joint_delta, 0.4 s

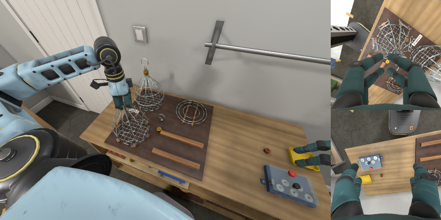R joints 110 71 -90 121 105 -103 -39, 387 -274 349, 0 0 -100, 0 100 0, 112, tips 19 -66 131, 19 66 131, -19 66 131, -19 -66 131. L joints 95 94 -85 129 -83 98 75, 338 361 280, -3 -1 -100, 77 64 -3, 9, tips 19 12 130, 19 -13 131, -19 -11 130, -19 11 131. Torso joints 767. Base. Head 30 50. Camera 119 39 663, 56 32 -77, 50 -87 0

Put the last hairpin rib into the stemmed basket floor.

R500499500499500500500500 L500500500502500499502506t500505501i500498500m500497500r500504500 B500500500
